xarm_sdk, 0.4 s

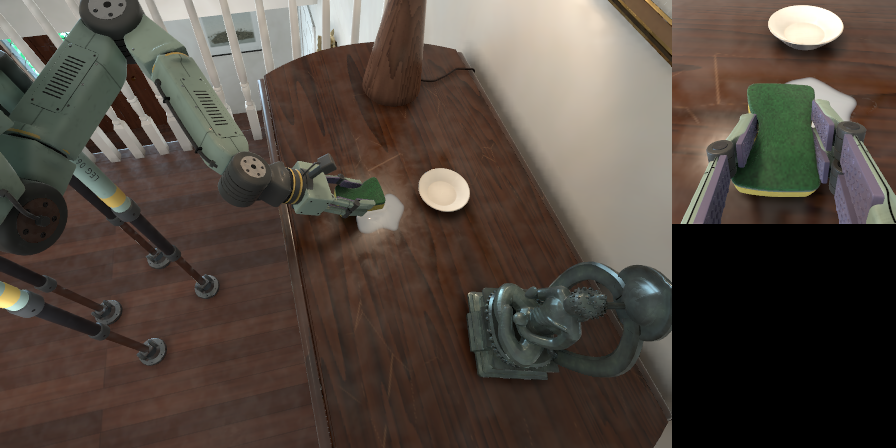R 608 398 804, 54 63 -56, 76 -65 0, 47. Camera 771 38 1422, -24 40 -89, 84 54 2
arm.set_servo_cartesian([607.8, 397.8, 803.8, -179.7, -55.7, 49.2])
arm.set_gripper_position(332)

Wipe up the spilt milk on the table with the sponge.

arm.set_servo_cartesian([672.8, 343.4, 802.3, -179.9, -55.6, 49.3])
arm.set_gripper_position(320)
